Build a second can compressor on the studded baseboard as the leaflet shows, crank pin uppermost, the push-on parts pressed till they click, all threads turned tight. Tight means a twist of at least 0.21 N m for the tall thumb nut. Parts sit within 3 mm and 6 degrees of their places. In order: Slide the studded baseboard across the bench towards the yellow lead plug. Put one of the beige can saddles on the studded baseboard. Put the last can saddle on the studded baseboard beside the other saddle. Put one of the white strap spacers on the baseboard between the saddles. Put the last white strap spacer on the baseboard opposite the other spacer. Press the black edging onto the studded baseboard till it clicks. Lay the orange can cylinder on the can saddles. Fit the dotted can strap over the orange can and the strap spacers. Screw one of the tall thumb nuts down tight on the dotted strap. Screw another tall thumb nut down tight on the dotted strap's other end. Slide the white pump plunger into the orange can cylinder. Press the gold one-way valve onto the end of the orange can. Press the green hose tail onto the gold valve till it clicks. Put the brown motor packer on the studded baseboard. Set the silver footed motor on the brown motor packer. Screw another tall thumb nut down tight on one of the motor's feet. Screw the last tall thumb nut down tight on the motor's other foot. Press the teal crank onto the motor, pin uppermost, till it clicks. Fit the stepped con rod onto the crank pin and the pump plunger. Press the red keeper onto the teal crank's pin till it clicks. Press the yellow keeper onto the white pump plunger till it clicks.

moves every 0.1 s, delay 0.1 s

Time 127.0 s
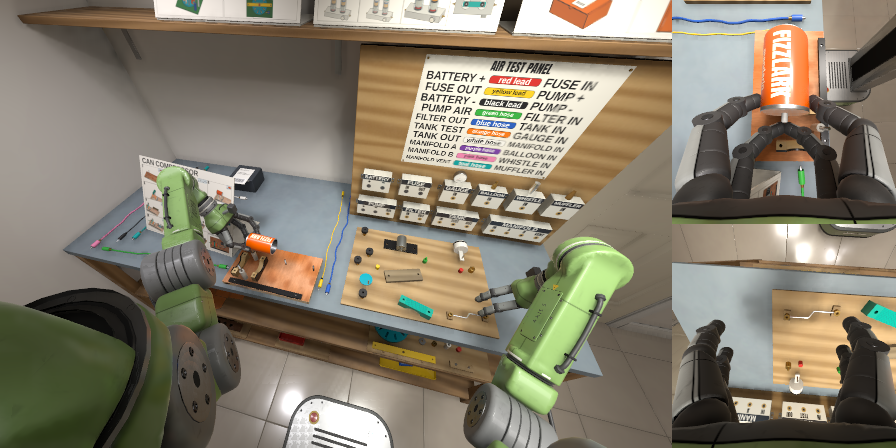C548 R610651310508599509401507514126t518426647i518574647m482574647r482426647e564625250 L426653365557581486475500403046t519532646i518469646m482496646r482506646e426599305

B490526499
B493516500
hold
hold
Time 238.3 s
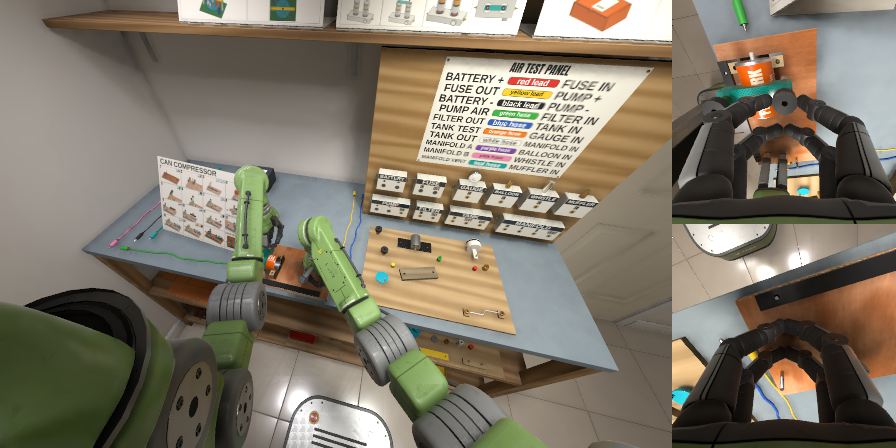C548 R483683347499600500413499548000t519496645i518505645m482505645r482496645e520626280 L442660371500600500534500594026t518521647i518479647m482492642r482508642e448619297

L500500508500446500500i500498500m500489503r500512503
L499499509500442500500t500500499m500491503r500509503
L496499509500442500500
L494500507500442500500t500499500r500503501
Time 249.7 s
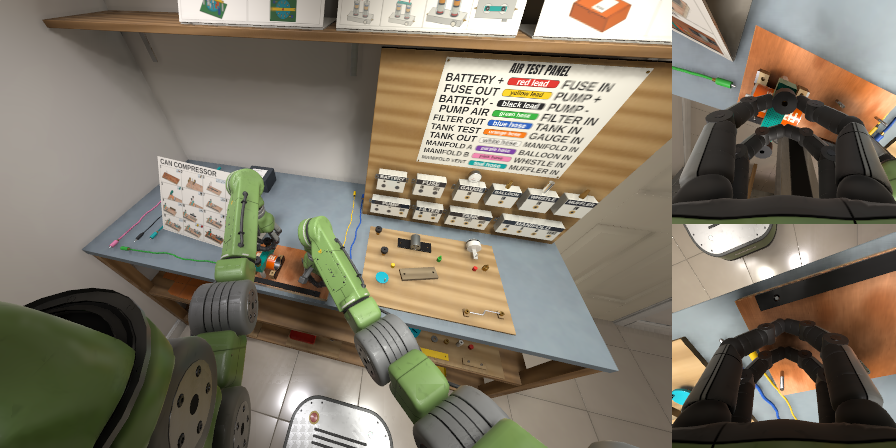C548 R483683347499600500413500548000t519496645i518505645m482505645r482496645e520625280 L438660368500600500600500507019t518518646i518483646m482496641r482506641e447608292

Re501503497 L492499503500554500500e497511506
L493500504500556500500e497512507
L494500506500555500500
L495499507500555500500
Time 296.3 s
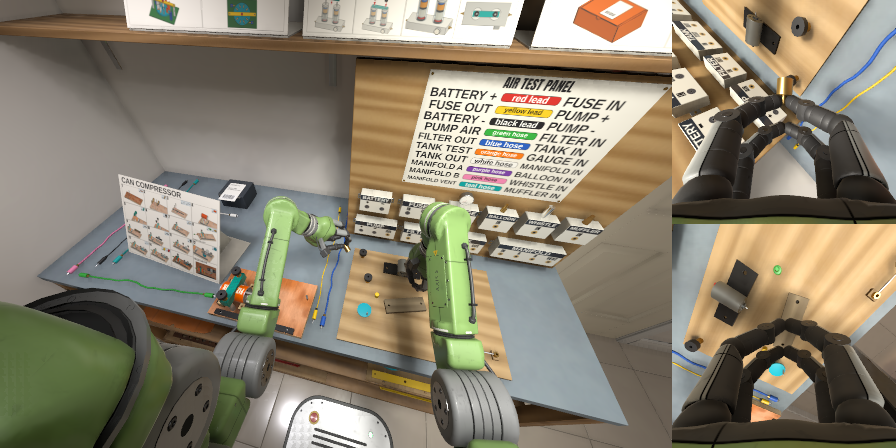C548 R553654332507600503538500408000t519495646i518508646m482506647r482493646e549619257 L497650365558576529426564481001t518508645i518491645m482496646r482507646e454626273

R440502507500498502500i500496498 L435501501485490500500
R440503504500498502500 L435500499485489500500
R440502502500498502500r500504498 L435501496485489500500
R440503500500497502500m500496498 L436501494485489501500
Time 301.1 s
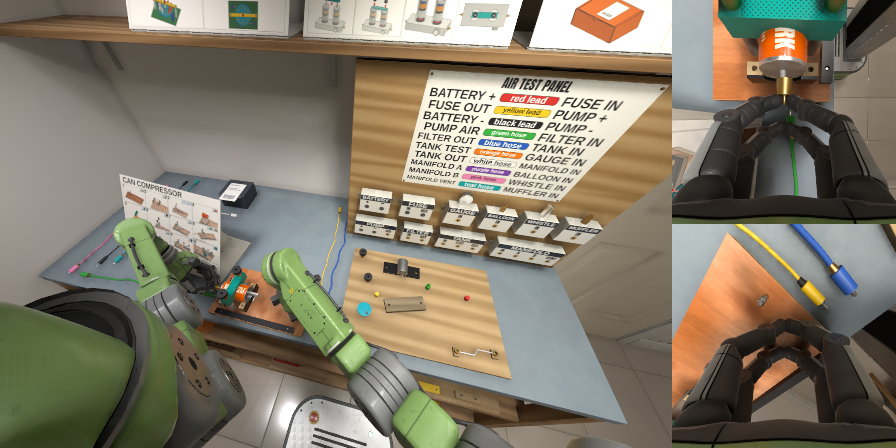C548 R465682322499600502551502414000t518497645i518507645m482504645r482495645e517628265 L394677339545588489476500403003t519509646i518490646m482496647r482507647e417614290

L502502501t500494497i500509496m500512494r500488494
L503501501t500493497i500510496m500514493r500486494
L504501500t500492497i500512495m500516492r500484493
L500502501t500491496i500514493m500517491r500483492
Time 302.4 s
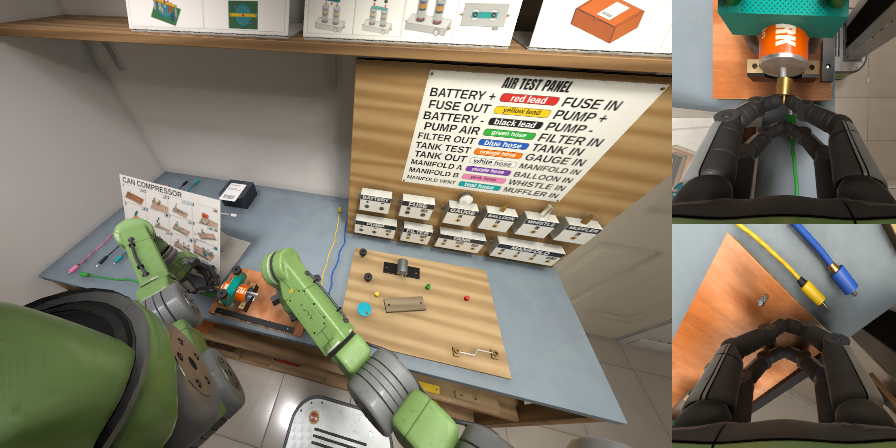C548 R465682322499600502551502414000t519497645i518507645m482504645r482495645e517628265 L394678339546588489476500403002t518508645i518490646m482496647r482507646e417614291

Lt501498499i499506497m500509496r500491496
hold
Lt500497499
hold
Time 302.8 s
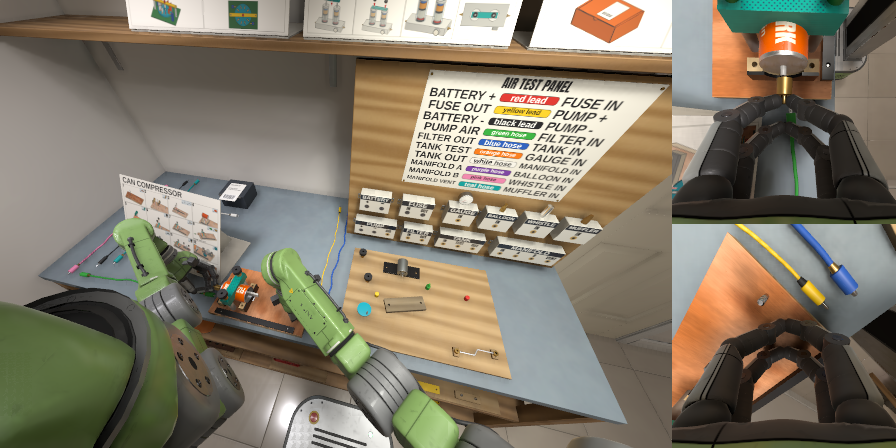C548 R465682322499600502551502414000t519497645i518507645m482504645r482495645e517628265 L393678339545588489476500403003t519509646i518490645m482496647r482507647e417614291

L500501502
L499502503
hold
hold
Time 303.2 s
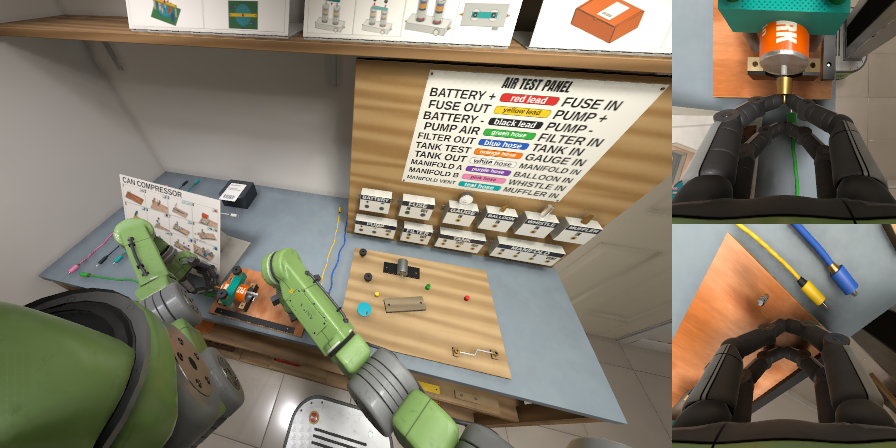C548 R465682322499600502551502414000t519497645i518507645m482504645r482495645e517628265 L393678340545588489476500403003t519509646i518490645m482496647r482507647e416614291

L500501501
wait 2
L500500501
L501499501
L502499500
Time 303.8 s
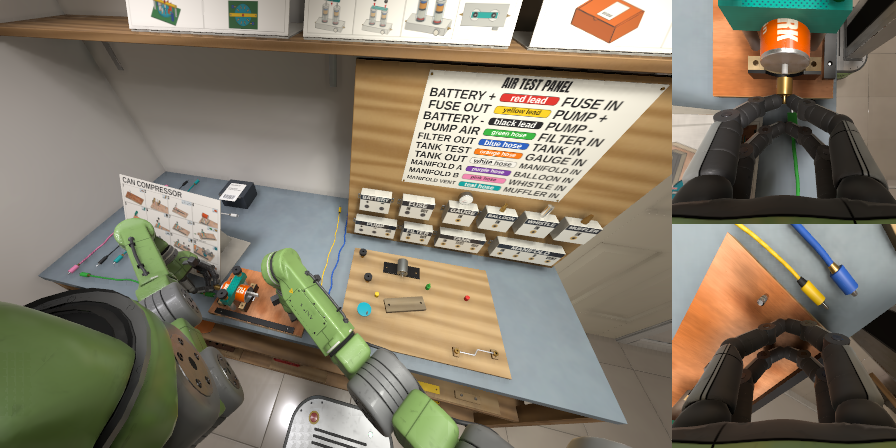C548 R465682322499600502551502414000t519497645i518507645m482504645r482495645e517628265 L393678340545588489476500403003t519509646i518490645m482496647r482507647e416614291

L503500500
L503501501
L502502501
L501502501
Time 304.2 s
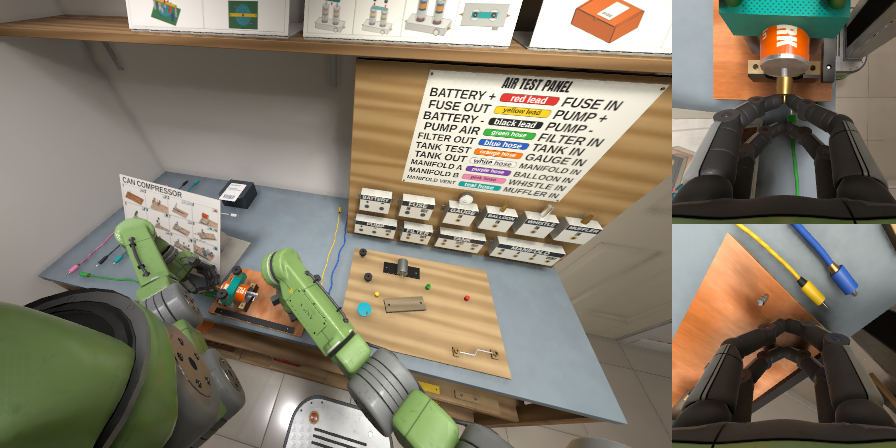C548 R465682322499600502551502414000t519497645i518507645m482504645r482495645e517628265 L394678340545588489476500403003t519509646i518490645m482496647r482507647e417614291

L501502501
L501501501
L502501500
L502500500
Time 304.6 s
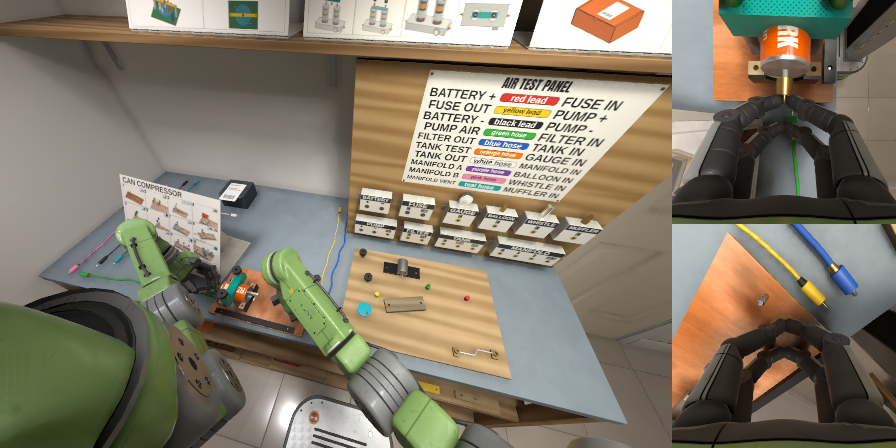C548 R465682322499600502551502414000t519497645i518507645m482504645r482495645e517628265 L395678340545588489476500403003t519509646i518490645m482496647r482507647e417614290

L503500501t500495498i500507498m500511495r500489496
L504501500t500493497i500509496m500513494r500487494
L504501500t500492496i500511495m500515492r500485493
L500500501t500492496i500513494m500517491r500484492
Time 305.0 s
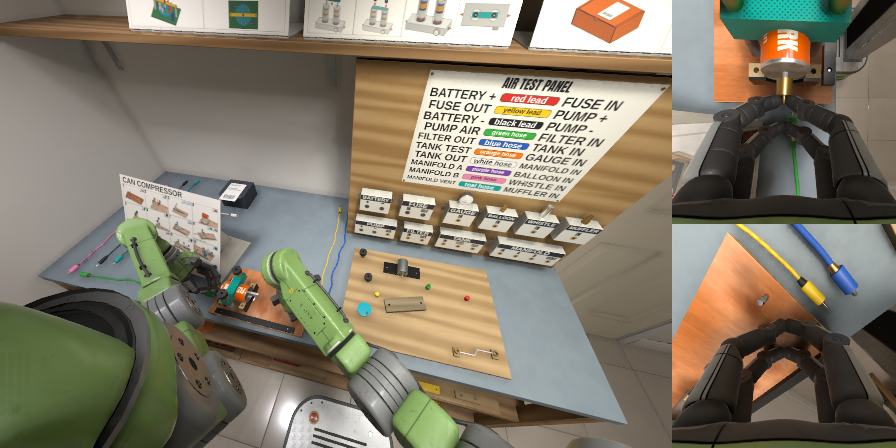C548 R465682322499600501551502414000t519497645i518507645m482504645r482495645e517628265 L395678339545588489476500403003t518508646i518490646m482496647r482507647e418614290

L499501501t500491496i500515493m500518491r500483491
hold
hold
hold
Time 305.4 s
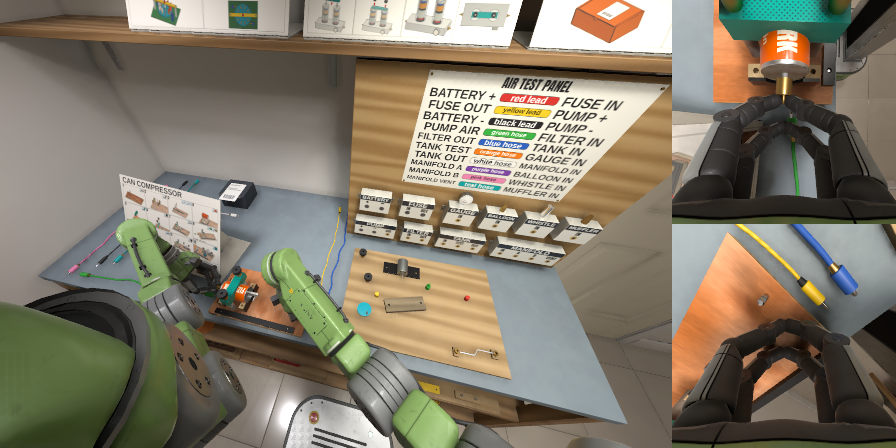C548 R465682322499600502551502414000t519497645i518507645m482504645r482495645e517628265 L395678339545588489476500403002t518508645i518490646m482496647r482507646e418614290

hold
L502501501t500493497i500513494m500515492r500485493
L504501500t500496498i500509496m500512494r500488495
L506501500t500495498i500511495m500514493r500486494
L507502499t500493497i500514494m500517492r500483492
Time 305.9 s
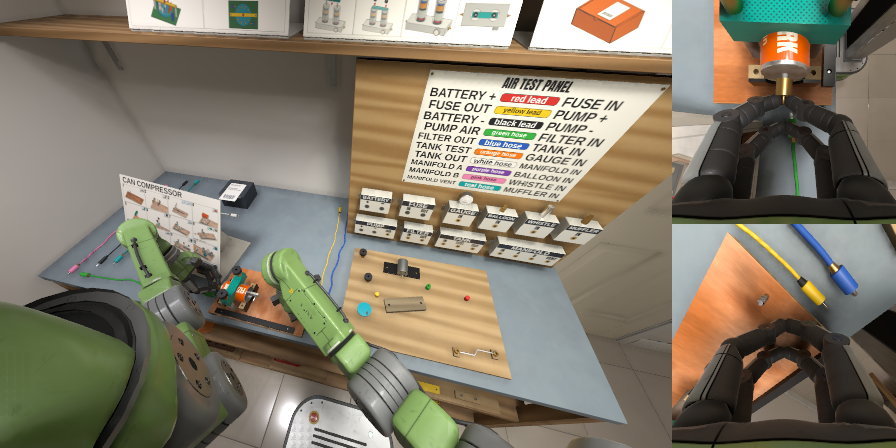C548 R465682322499600501551502414000t519497645i518507645m482504645r482495645e517628265 L396678339545589489476500403002t518508645i518489646m482496647r482507647e419614290

L508502499t501491496i500517492m500519490r500481490
L510502499t501489495i500519491m500522488r500478489
R503517497 L510502498t501487494i500522489m500524486r500476487
L509503499t501486493i500524488m500526484r500474485
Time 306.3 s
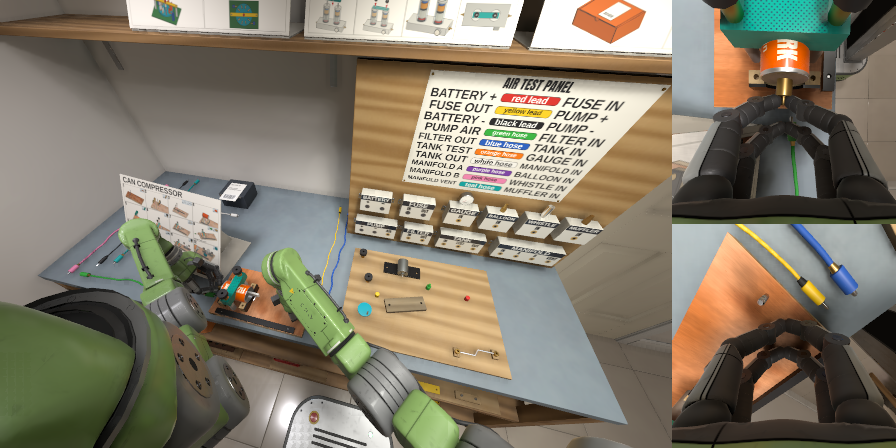C548 R466682322499600501551502414000t519497645i518507645m482504645r482495645e518628265 L398677339545589489476500403002t518507645i518489645m482496647r482507647e420614289

L509503499t501485493
Li500523488
L506503500
L503503500
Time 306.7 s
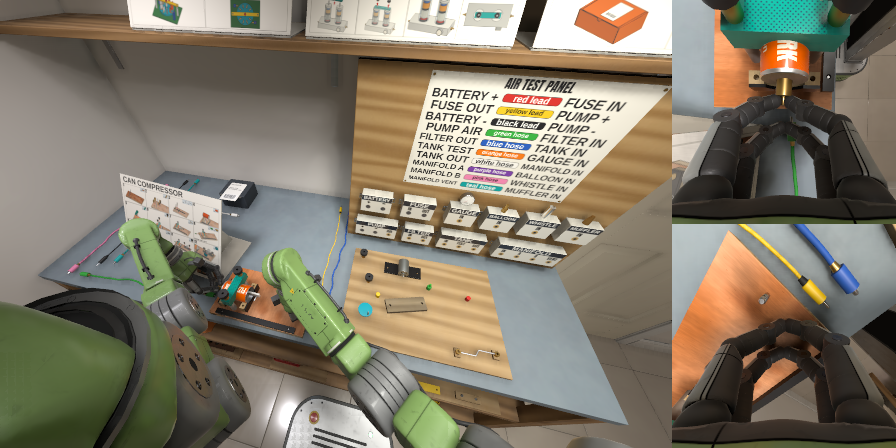C548 R466682322499600501551501414000t519497645i518507645m482504645r482495645e518628264 L398677338545589489477500403002t518507645i518489646m482497647r482507646e422614288

L501503501
L499503502
hold
R505518497 L500501501
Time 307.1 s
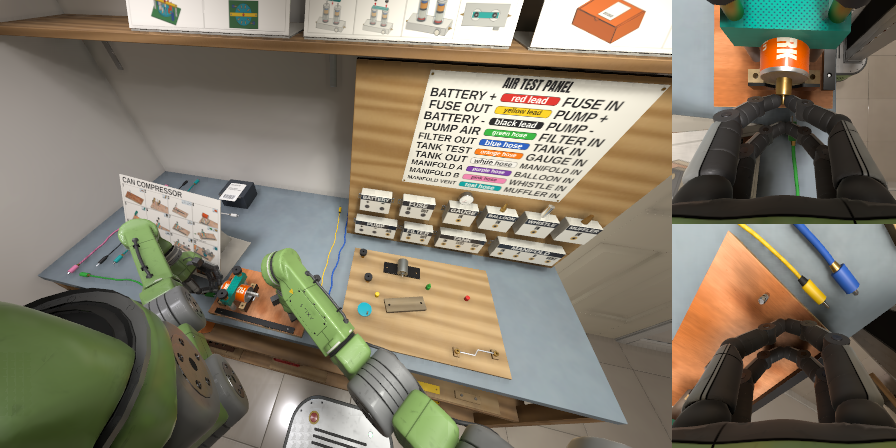C548 R465682322499600502551502414000t519497645i518506645m482504645r482495645e517628265 L397678339546588489476500403001t519507645i518489646m482497647r482507646e420614289

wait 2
Lt500493497i500513495m500514493r500486494
Lt500501500i500501500m500501500r500499500
Li500499500m500499500r500501500
Lt500502500i500498500m500499500r500501500
Lt500502500i500497500m500499499r500502499
Lt500503500i500497500m500498499r500502499
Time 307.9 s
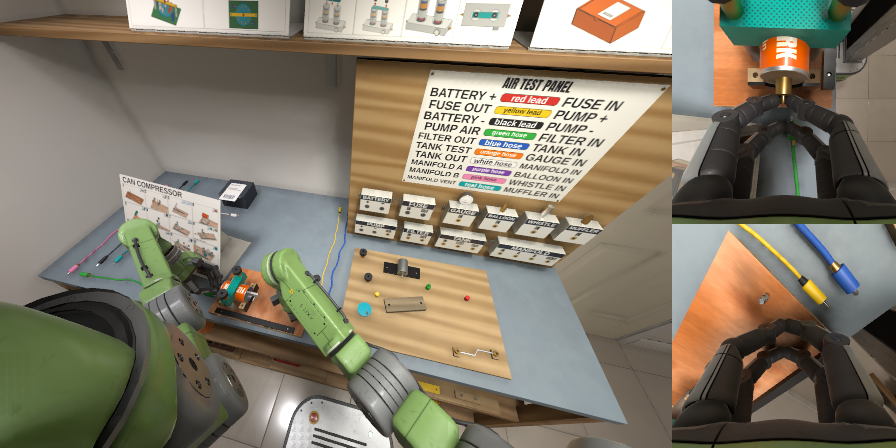C548 R465682322499600502551502414000t519497645i518506645m482504645r482495645e517628265 L397678339546588489476500403005t519509645i518488646m482494647r482509647e419614289

Lt500510500i500490500m500488499r500510499
Lt500512501i500492500m500487500r500509500
Lt500508501i500495500
Lt500501501i500500501
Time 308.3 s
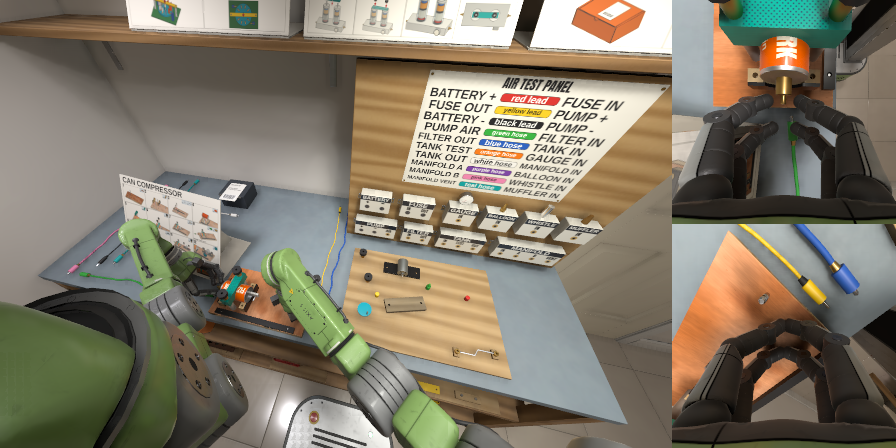C548 R465682322499600502551502414000t519497645i518506645m482504645r482495645e517628265 L397678339546588489476500403024t519519646i518480646m482484646r482517646e419614289

R505510497 L497494502
R505497497 L492482504i500502500
R506479502 L494467508502502500500
R508459511500502499500 L506457512506505500500i500501500
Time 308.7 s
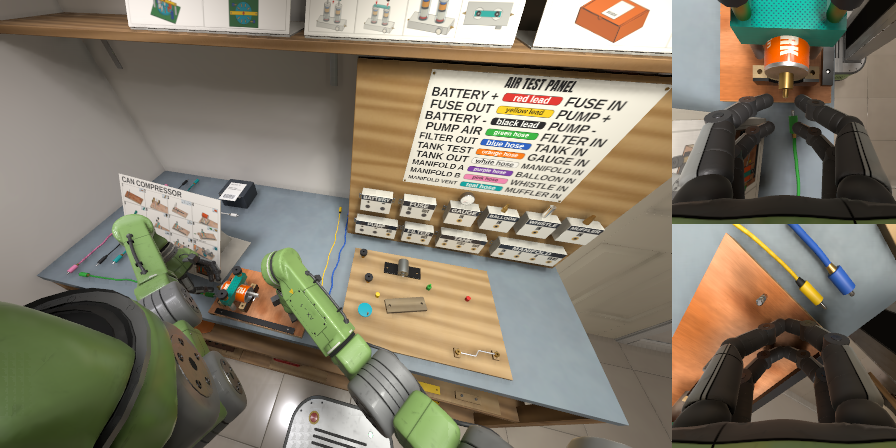C548 R467681320500600500551500414000t518497645i518507646m482504646r482494646e518628263 L395673339546588489476500403022t519519647i518480647m482481647r482519647e419611289

R519454516501504499500 L524455514509508501500
R537462516501505499500 L542462515510510501500
R551473514500505499500 L553472514510511501500e529503491
R557481513500505499500 L559479514511511502500e530513489
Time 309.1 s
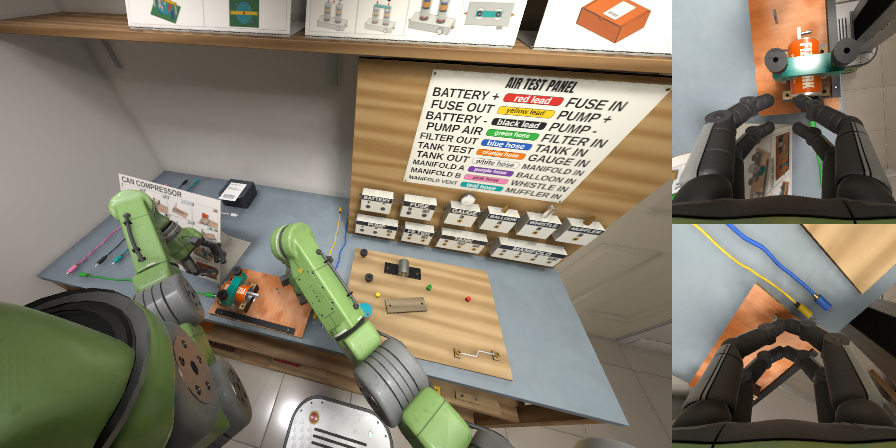C548 R477664327501600502546501411000t518497645i518506646m482504646r482494646e520621266 L407656346543590495464512407022t519519647i518481647m482481647r482519647e425602288

R558485512501506498500 L560484514511511502500e529515488
R559489510501506498500t500514493i500479489m500479488r500522489 L561488513511512501500e526516490
R560491507500506498500t500507497i500489495m500488494r500512495 L561491511511512502500e524520491
R560493505500506498500t500501499i500498499m500497498r500504498 L562493509511512502500
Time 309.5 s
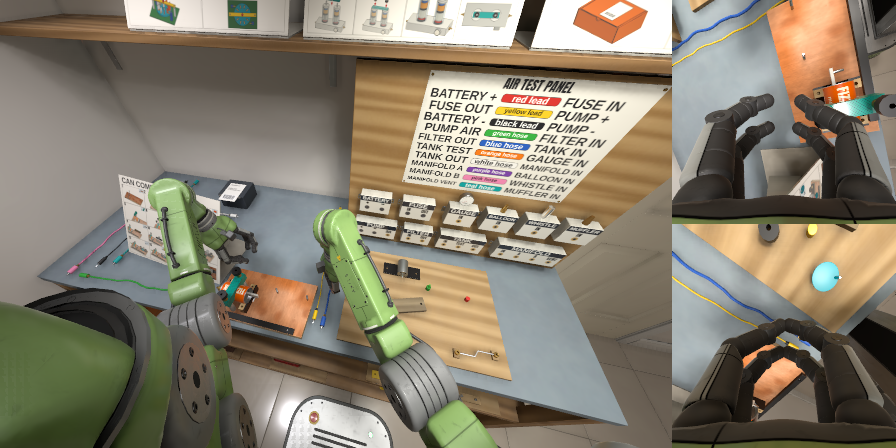C548 R501659332502600503539502408000t518496646i518507646m482504646r482494646e530619265 L431650353539592503449524418022t519519647i518481647m482481647r482519647e436608282

R561493503501506498500r500504498 L564493508512512503500
R562494500501505499500r500503498 L564494507511512503500
R563496498501505499500m500496498 L564496505511512503500
R562496497501505498500 L563496503511512504500
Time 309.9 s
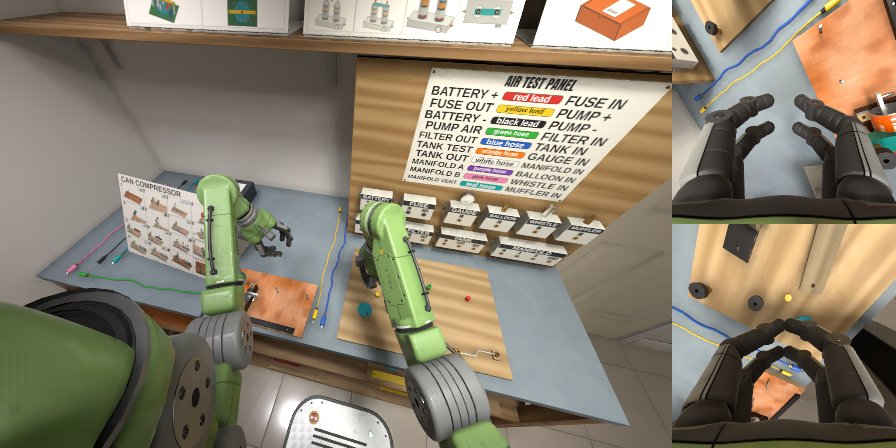C548 R526655334503600504532502405000t518495646i518508646m482506646r482493646e540618261 L457646357535593512434533433022t519519647i518481647m482481647r482519647e446614278

R561497495500505498500t500502499 L563497501510512504500
R560497492500506498500 L563498499510512504500
R560497489501506498500 L563499498510512504500
R560497487501505498500 L563499496510512505500
